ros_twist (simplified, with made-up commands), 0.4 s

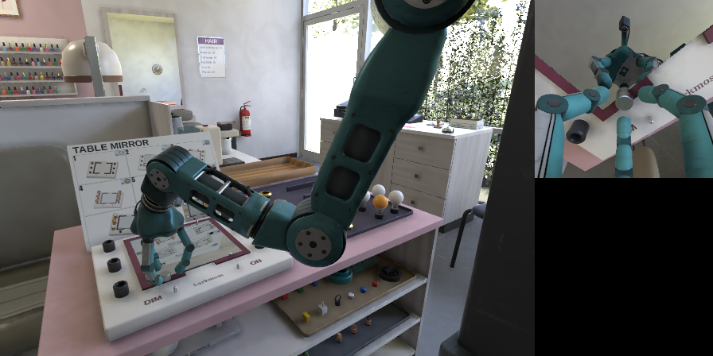R 407 274 55, 0 0 -100, -94 -35 -1, 39, tips 0 -28 153, 24 14 153, -24 14 153. Base. Camera -177 359 427, 82 -48 -30, -51 -86 -2

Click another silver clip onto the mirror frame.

twist: {linear: {x: 0.021, y: -0.082, z: 0.110}, angular: {x: 0.01, y: 0.02, z: -0.44}}
gripper: {position: 0.050}
thumb: {thumb_x: 0.000, thumb_y: 0.000, thumb_z: 0.000}
index: {index_x: 0.000, index_y: 0.000, index_z: 0.000}
middle: {middle_x: 0.000, middle_y: 0.000, middle_z: 0.000}
cmd_vel: {linear: {x: 0.000, y: 0.000}, angular: {z: 0.000}}
